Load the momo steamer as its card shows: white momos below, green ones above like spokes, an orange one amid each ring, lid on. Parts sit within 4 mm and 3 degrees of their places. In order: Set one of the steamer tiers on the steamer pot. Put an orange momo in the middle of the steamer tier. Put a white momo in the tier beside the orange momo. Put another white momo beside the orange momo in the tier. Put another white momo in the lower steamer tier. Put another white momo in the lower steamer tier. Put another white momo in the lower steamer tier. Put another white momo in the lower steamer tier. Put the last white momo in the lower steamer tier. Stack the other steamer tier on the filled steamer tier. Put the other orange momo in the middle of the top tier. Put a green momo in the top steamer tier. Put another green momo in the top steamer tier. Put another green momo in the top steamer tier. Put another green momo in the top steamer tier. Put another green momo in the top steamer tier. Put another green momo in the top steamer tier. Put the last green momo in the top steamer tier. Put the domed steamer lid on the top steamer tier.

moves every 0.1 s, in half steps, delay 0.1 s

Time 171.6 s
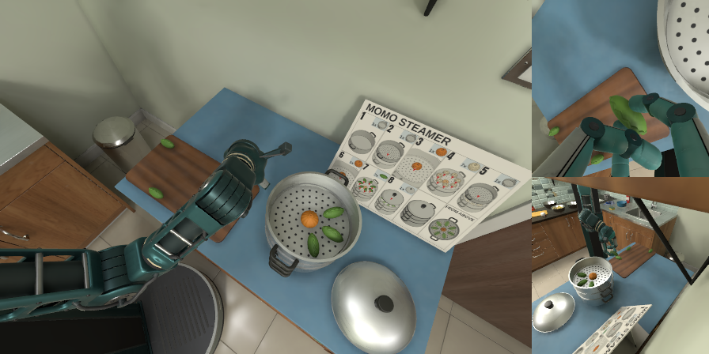C561 R494631324507593537483537409031t500530607i517510653m482510651e433621264

R635468480
R630496482501504498500
R623522484
R601548486
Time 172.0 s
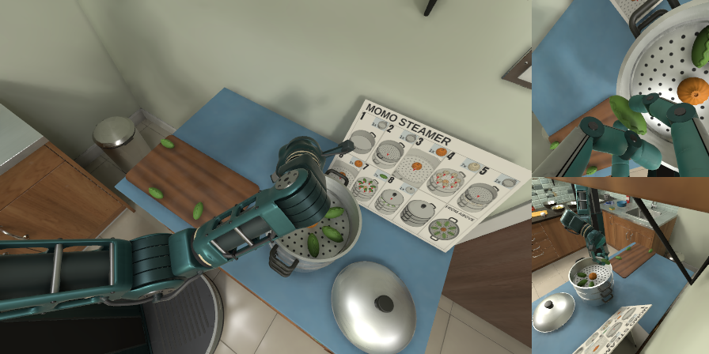C561 R522627320507593537481538409030t500530607i517510653m482510651e455607266

R574564489500502497500
R542570493
R517566499
R503556500
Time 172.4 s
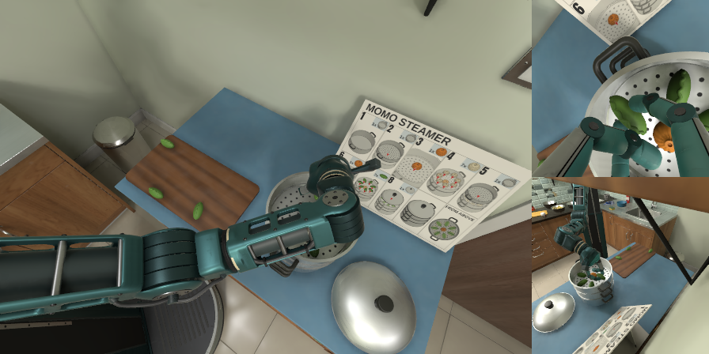C561 R536639318507593537481537409030t500530607i517510653m482510651e464597265

R499542502
R500528500
R500518500
R500508500
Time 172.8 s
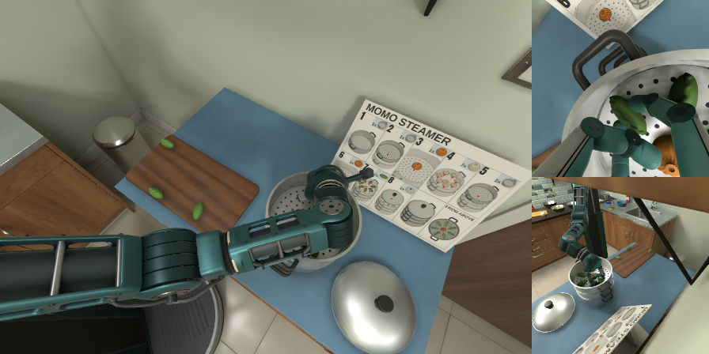C561 R536647318508593537481538409030t500530607i517510653m482510651e464597265

hold
hold
hold
Ri506503500m494503500
Ri510506500m490506500
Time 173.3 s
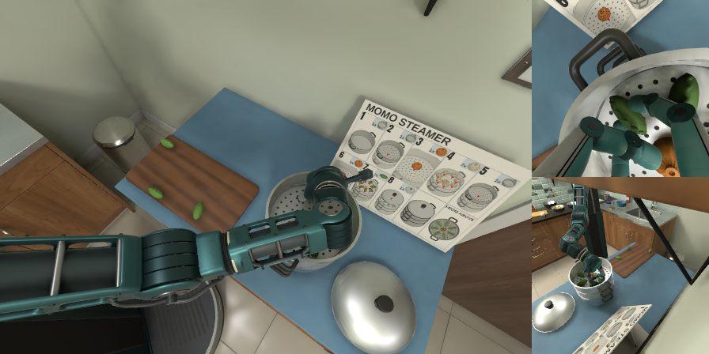C561 R536647318508593537481538409031t500530607i517510653m482510651e464598265

Ri510506499m490506499
Ri506504500m494503500
Ri500500501m501500501
Ri497498501
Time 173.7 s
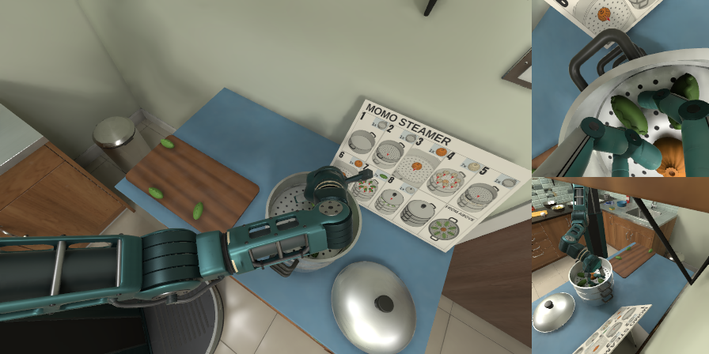C561 R536647318508593537481538409045t500530607i527516652m473516651e464598265

Ri497498500m504498501
hold
hold
R500492500
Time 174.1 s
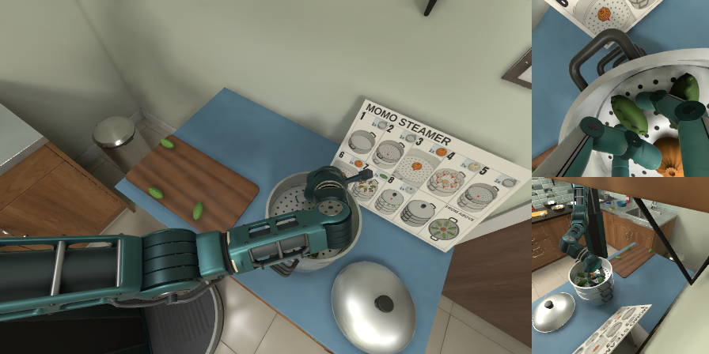C561 R536647318508593537481538409040t500530607i524514653m476514652e464598265

R500480500
R498460499
R493442499499500502500
R475428502494500500500
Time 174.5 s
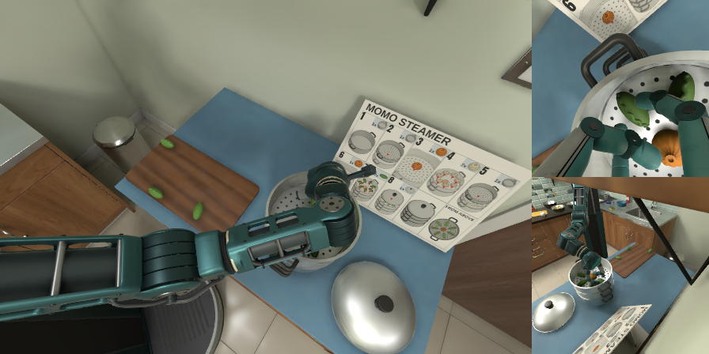C561 R536641318508593537481538409040t500530607i524514652m476514652e464598265

R454424505490498502500
R423436508483498504500
R399456509478498505500
R380482512473496504500
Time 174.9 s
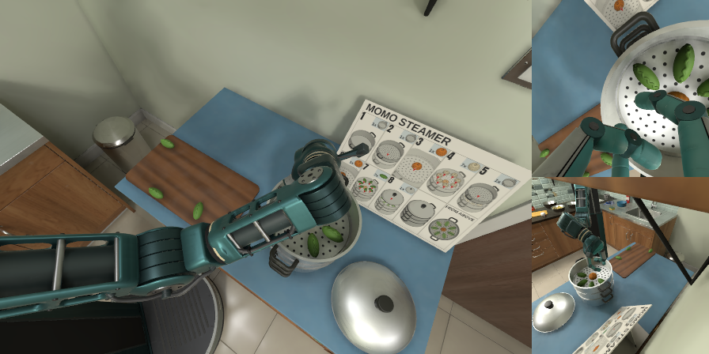C561 R524627319507596529481529406040t500530607i524514652m477514652e460602267

R373502511472496505500
R369528510472496505500
R369548510473496504500
R369572510472496505500
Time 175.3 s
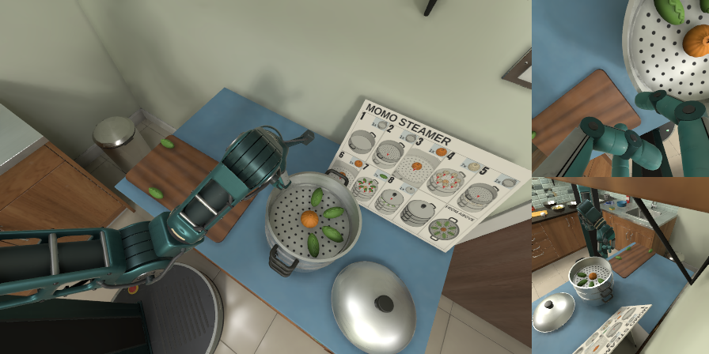C561 R498630320504599510483511402040t500530607i524514652m477514652e447611272

R369586510472498505500
R370594508472498505500
R372596510472498505500
R383596509472496508500
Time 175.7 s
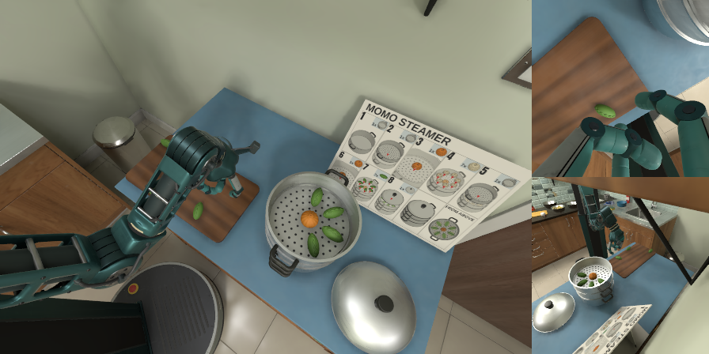C561 R470647321502600490484491402040t500530607i524514652m477514652e427621272

R395596506474496509500
R422586505478498508500
R446572505485500506500
R475550502493500502500
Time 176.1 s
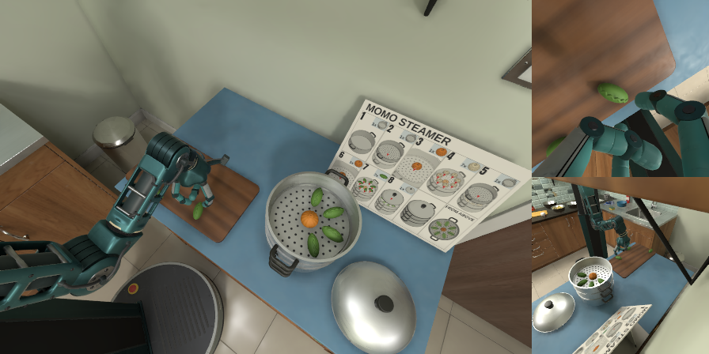C561 R451666322497596472487472405040t500530607i524514652m477514652e415625270

R492532501
R498514499
hold
hold
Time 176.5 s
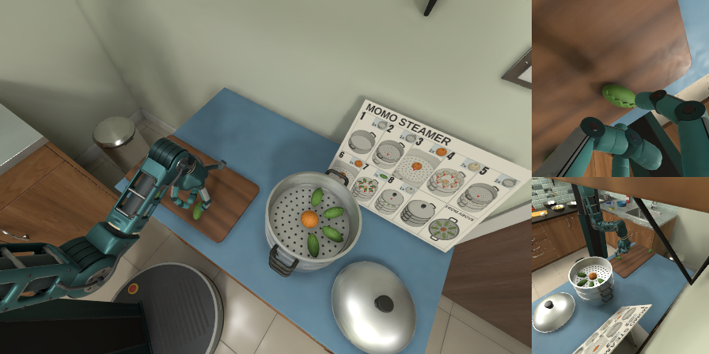C561 R448672322497596471487471405040t500530607i524514652m477514652e413626269

hold
Ri503502500m497502500
hold
hold
hold
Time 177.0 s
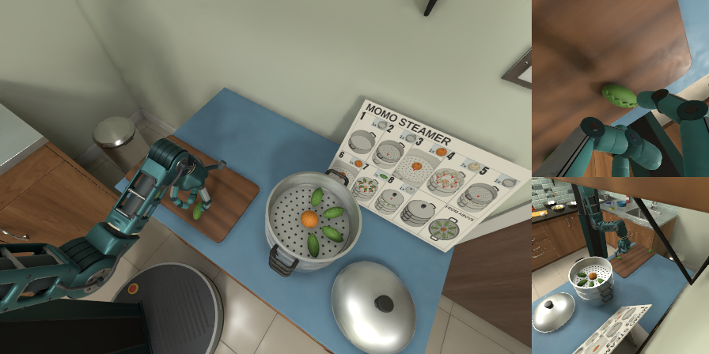C561 R448672322497596471487471405043t500530607i526515652m474515652e413626268

hold
hold
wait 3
R502508501500504500500
R503516500500510500500
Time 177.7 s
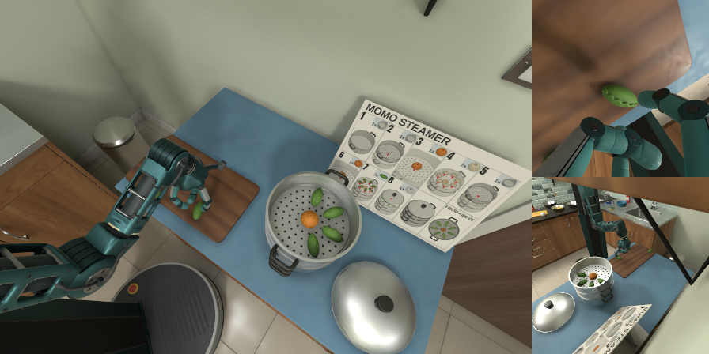C561 R448672322497596471487471405044t500530607i527516653m474515652e413626268

R503528500
R500538500500504500500
R500536500
R500526500
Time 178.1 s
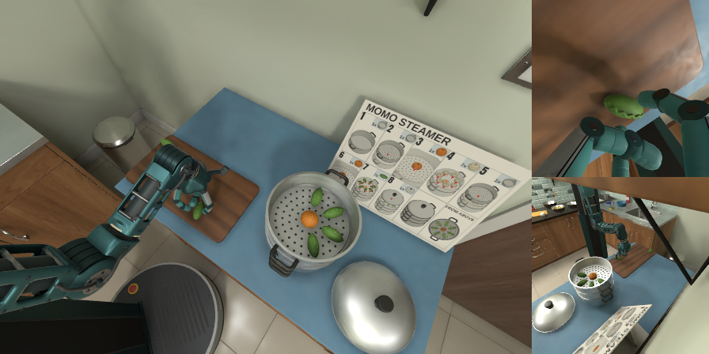C561 R449678322495596471483470406044t500530607i527516653m473515652e412626268

R500514500
hold
hold
hold
Ri492495500m508496500
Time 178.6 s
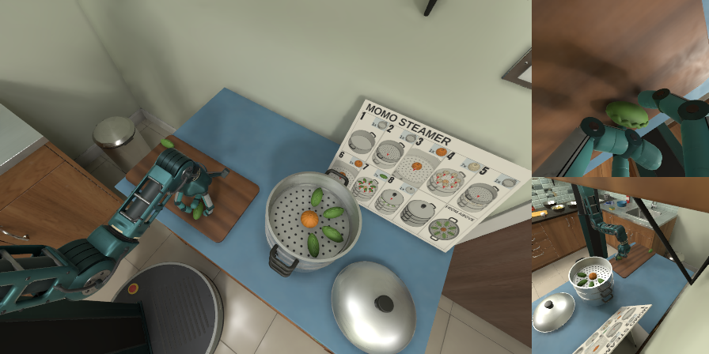C561 R449681322495596471483471406044t500530607i527516653m473515652e412626268

hold
hold
hold
Ri496498499m504498500
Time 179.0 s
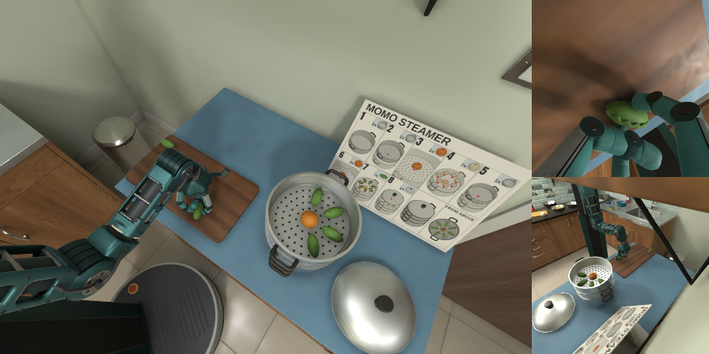C561 R449681322495596471483471406035t500530607i521512653m479512653e412626268

Ri494497499m505497499
Ri493496498m507496499
Ri492495498m508496498
Ri491495497m508495497
Ri491495496m508495496
hold
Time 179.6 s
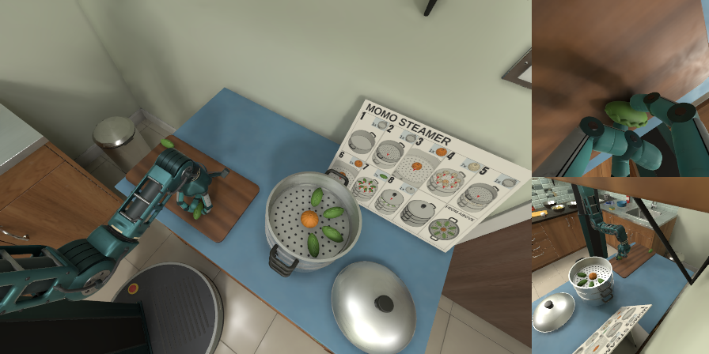C561 R449681322495596471483471406032t500530607i519511653m481511653e412626268

hold
R500482500
R500460500
R500440500
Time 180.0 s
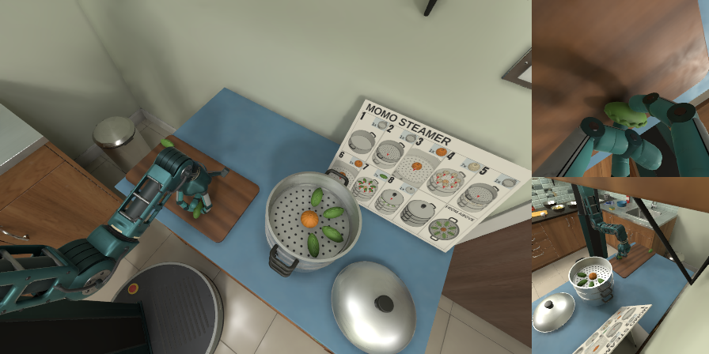C561 R449678322495596471483471406031t500530607i518510653m482510653e412626268

R500438500
R500458500
R500484500
hold
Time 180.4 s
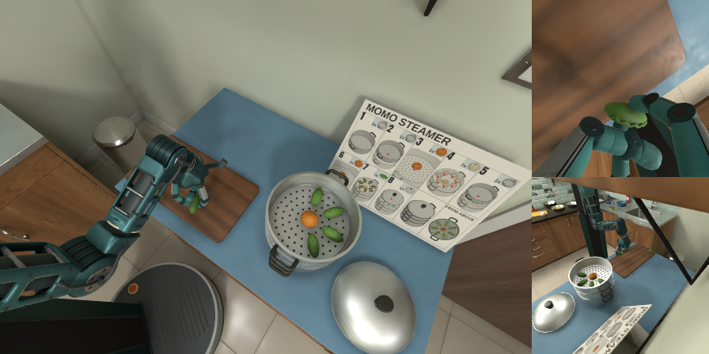C561 R449668322495596471482471406031t500530607i517510652m482510653e413626269

hold
R514490493503504500500
R530476486507508495500
R559454474512516489500
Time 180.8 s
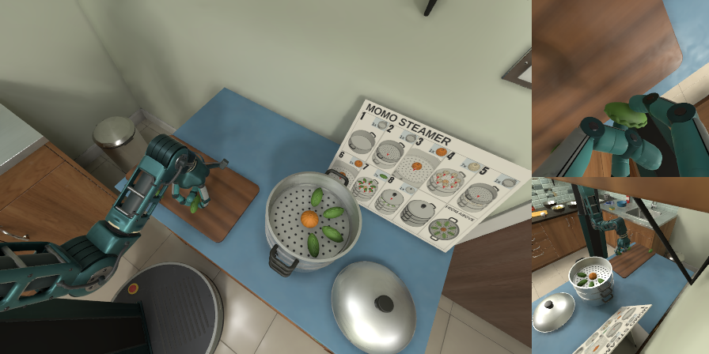C561 R450667321495596473481472406031t500530607i517510652m482510653e413626269

R583434460518524484500
R605414450522530480500
R619406443521534475500
R624402442515536479500
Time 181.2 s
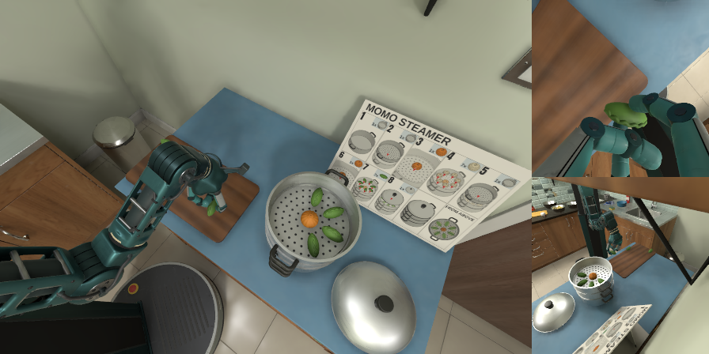C561 R469652313503599487461489408030t500530607i517510652m482510653e417626266

R626402444507536488500
R629408446495536506500
R633418447486536522500
R628436451486534530500
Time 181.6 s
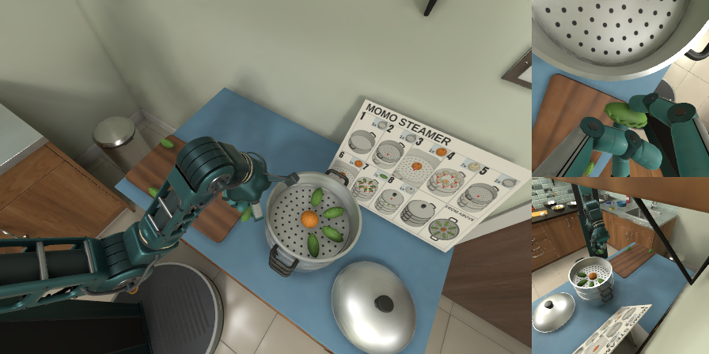C561 R495633302503599488439492421031t500530607i517510652m482510653e435619269

R615456453488530529500
R586476463491524524500
R557496475493516515500
R526520488496508507500
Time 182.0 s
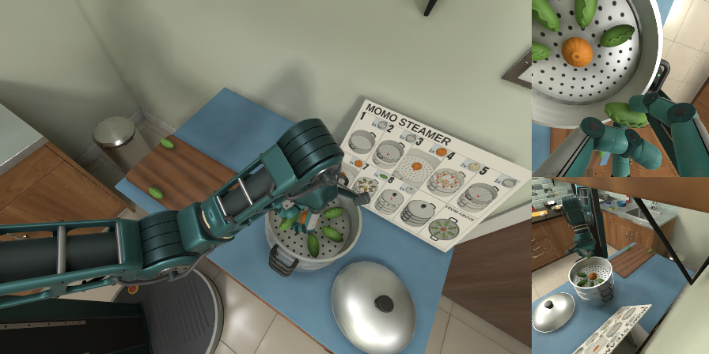C561 R517625293479596482428473437030t500530607i517510652m482510653e461599272

R508540496
R502560501
R500572503
R500572500
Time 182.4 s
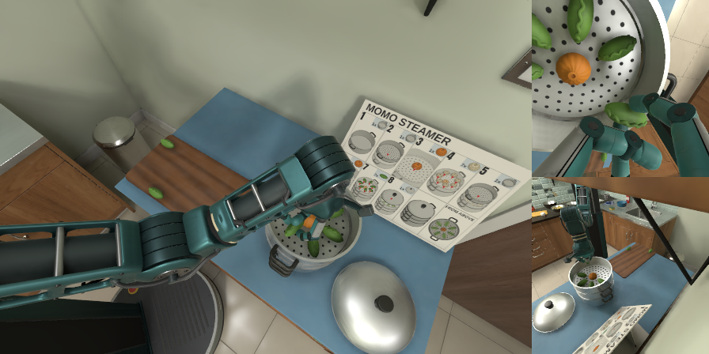C561 R519634292477595481427470439031t500530607i517510652m482510653e462597271

R500564500
R498552499
R499540502
R500526500
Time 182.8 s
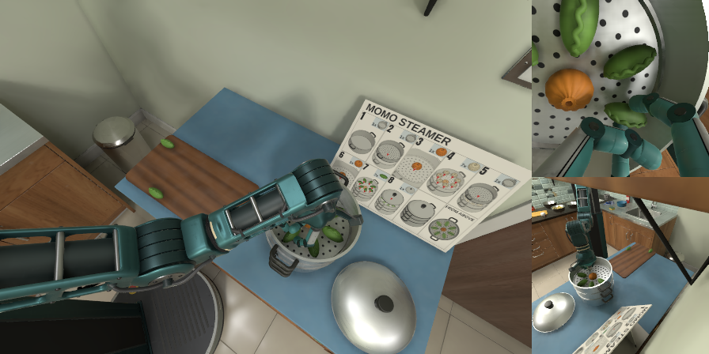C561 R519647292477595481427470438030t500530607i517510652m482510653e459601270

R500516500
hold
hold
hold
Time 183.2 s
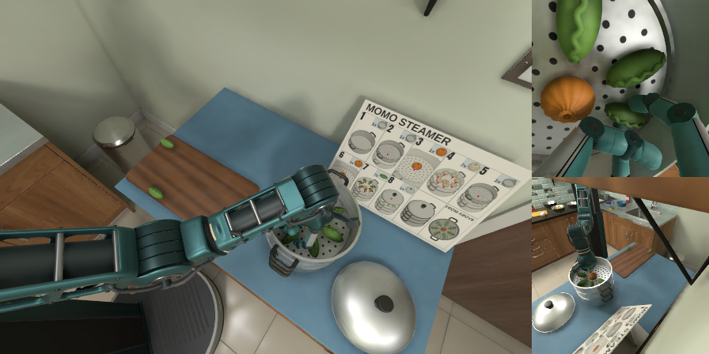C561 R519650292477596481427471438030t500530607i517510652m482510653e458602270

hold
Ri509505500m490506500
Ri510506499m490506499
Ri509505498m491505498
Ri508504500m493504500
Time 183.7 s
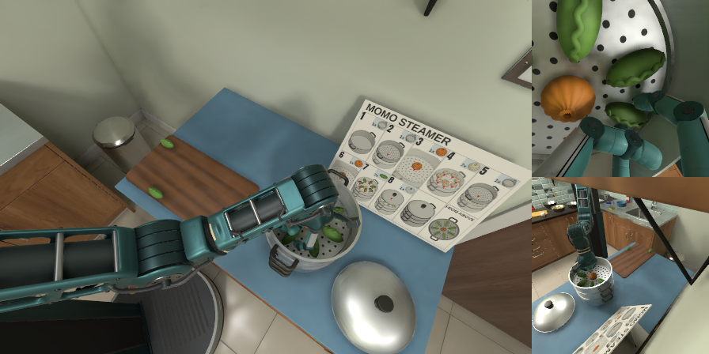C561 R519649292477596481427471438041t500530607i524514652m475515652e458602270

Ri503502501m498501501
Ri500500501m500500501
hold
Rm502499500
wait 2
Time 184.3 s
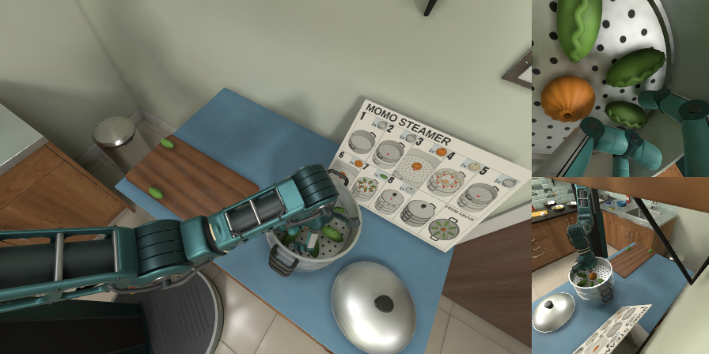C561 R519649292477596481427471438045t500530607i527516652m473516652e458602270

R500496500
R500482500e499484502
R500466500e499468502
R500458500e499458502
R498464499e497460500
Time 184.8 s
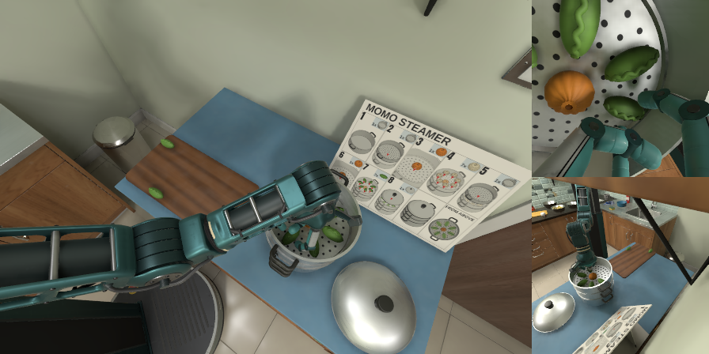C561 R519646292478596481427471438045t500530607i527516652m473515652e458599270

R500478500e497474500
R500494500
hold
hold
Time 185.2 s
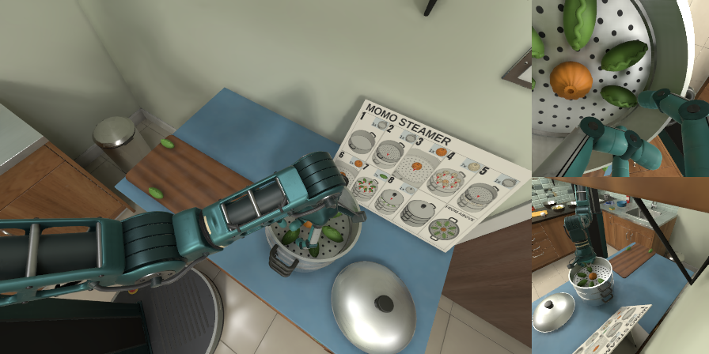C561 R519641292478596481427471438045t500530607i527516652m473515652e458594270

hold
R500496500
R500488500
R497478500
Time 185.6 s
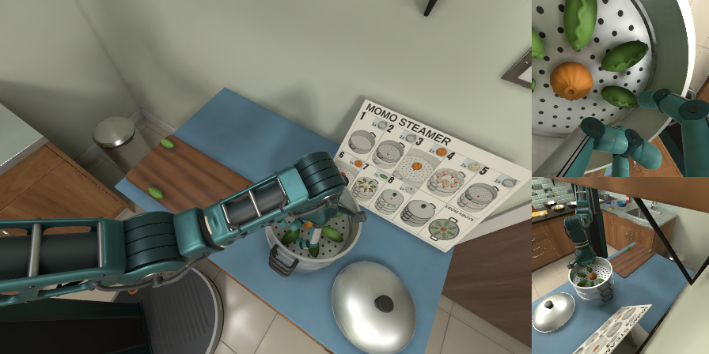C561 R519641292477596481427471438045t500530607i527516652m473515652e458594270

R488464505500494497500
R470454514500486497500
R443462528502472494500
R414476540502458491500
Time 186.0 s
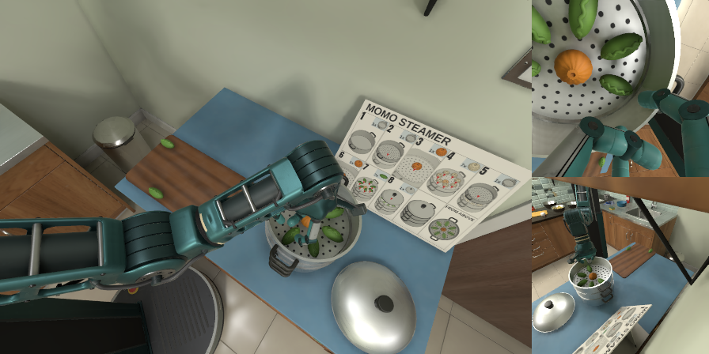C561 R516634293480596480429472435045t500530607i527516652m473515652e457595270

R385490550502446488500
R372496557503438487500
R363500557504436485500
R362502556506434484500
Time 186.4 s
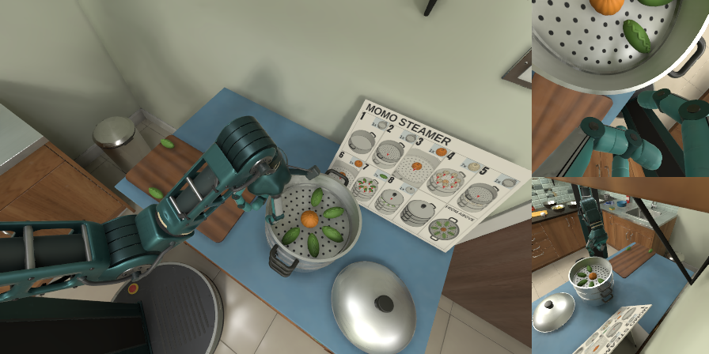C561 R495630302497598478455479413045t500530607i527516652m473515652e441606272

R363512555506434484500
R364524553506434487500
R364546553502436491500
R364568553498436496500
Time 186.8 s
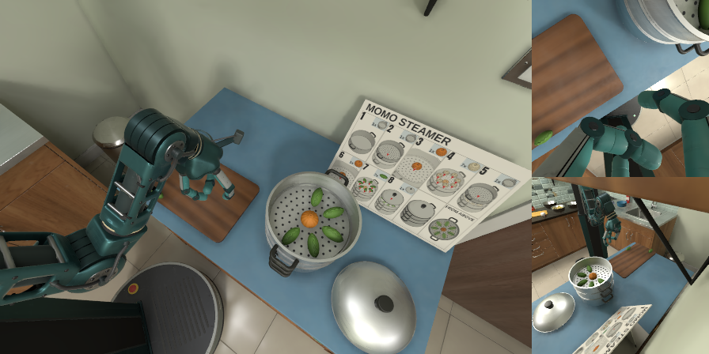C561 R467632314518597485497486401045t500530607i527516652m473515652e420615269

R366586554491434505500
R367596553484434510500
R370602553479434509500
R369602550479436509500
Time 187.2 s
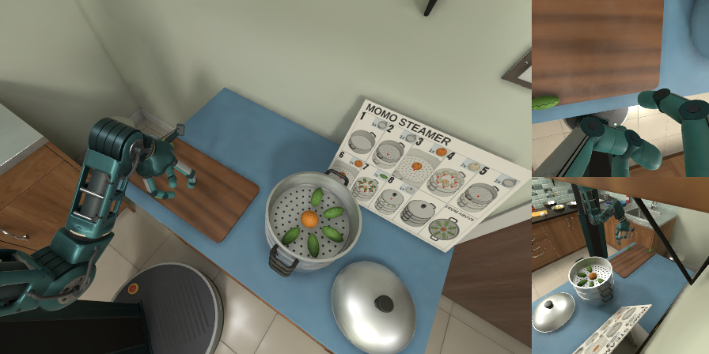C561 R440648325524597489542480412045t500530607i527516652m473515652e407619263

R381592546482442509500
R395578538484448507500
R424556528488462505500
R453536518493476505500
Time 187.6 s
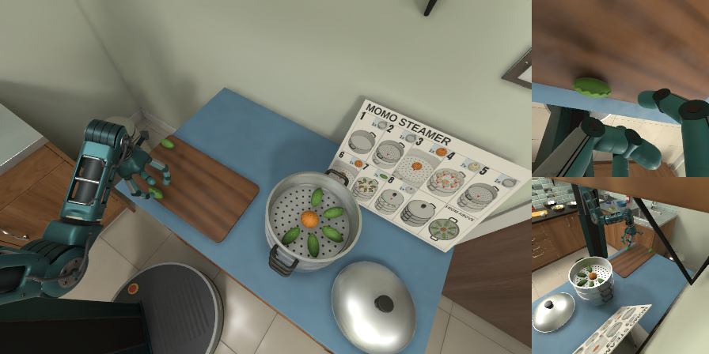C561 R415667334525596485575471440045t500530607i527516652m473515652e403618268

R477518509
R492506501500496503500
hold
hold
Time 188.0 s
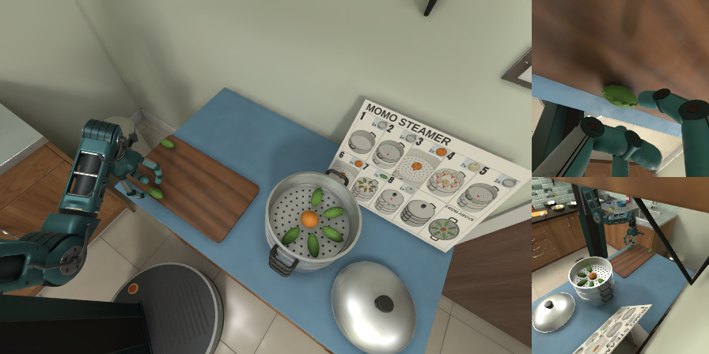C561 R409672336525596485581471450045t500530607i527516652m473515652e402618271

R502526501500502500500
R502548501
R501548498
R500532500
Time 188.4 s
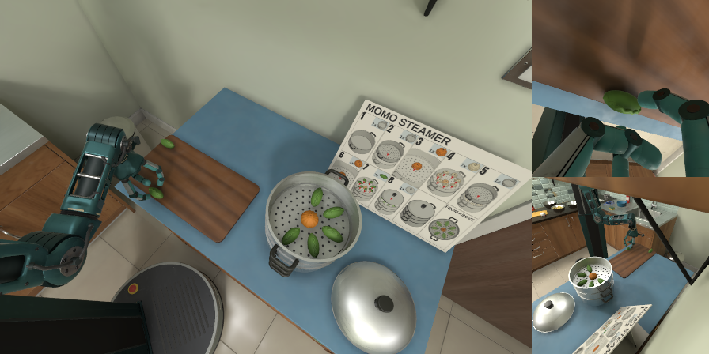C561 R409677336525596484581471449045t500530607i527516652m473515652e402618271

R500516500
hold
hold
Ri492495501m508495500
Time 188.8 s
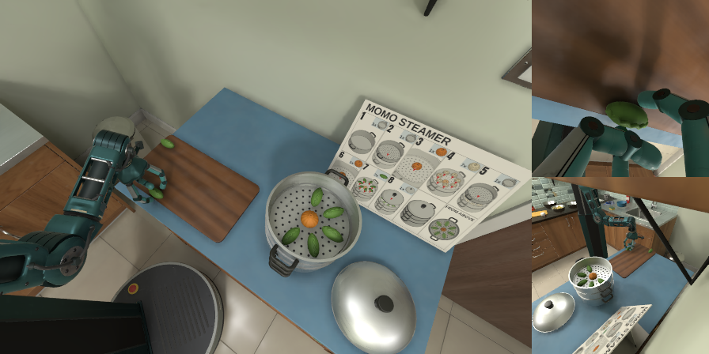C561 R409681336525596485581471449045t500530607i527516652m473515652e402618271

hold
Ri493496500
hold
Ri496498499m504498500
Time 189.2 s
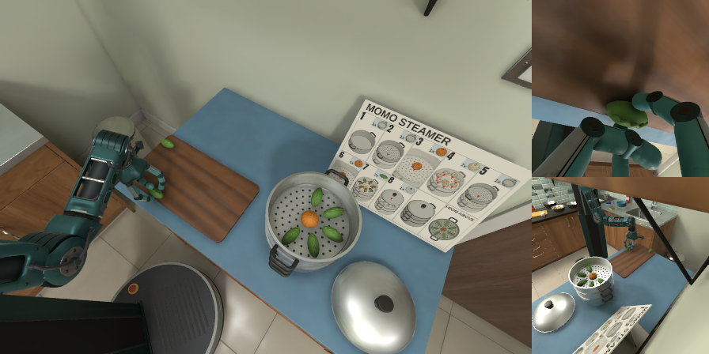C561 R409681336525596485581471449035t500530607i521512653m479512653e402618271

Ri494497498m505497499
Ri492496497m507496498
Ri492495497m507496497
Ri491495496m508495496
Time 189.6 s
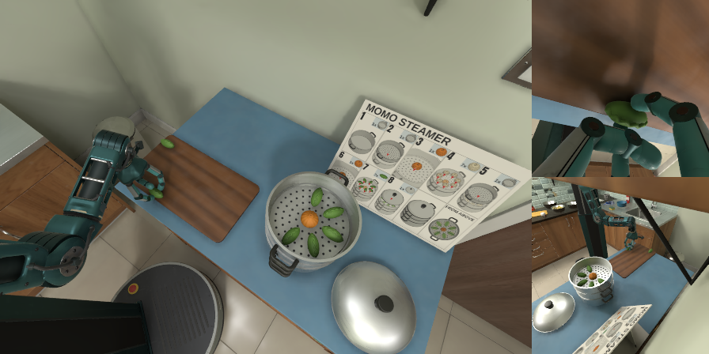C561 R409681336525596485581471449033t500530607i519511653m481511653e402618271

Ri491495496
hold
hold
R500480500
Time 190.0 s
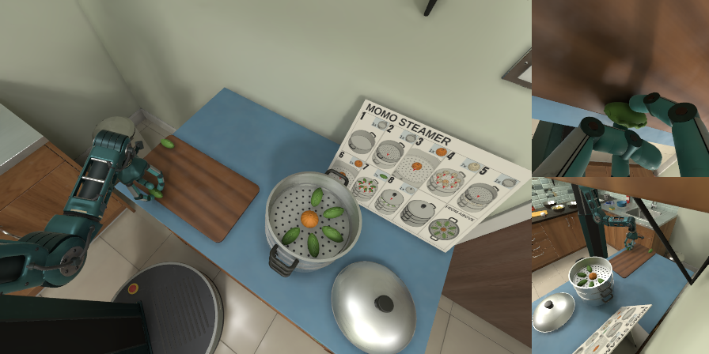C561 R409681336525596485581471449031t500530607i518510652m482511652e402618271

R500460500
R500442500
R501438498
R500458500
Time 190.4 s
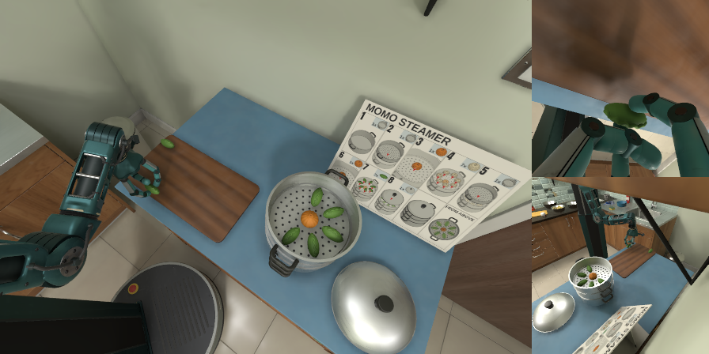C561 R409672336525596485581471449031t500530607i517510652m482511652e402618271

R500484500
hold
hold
R508494496504496498500
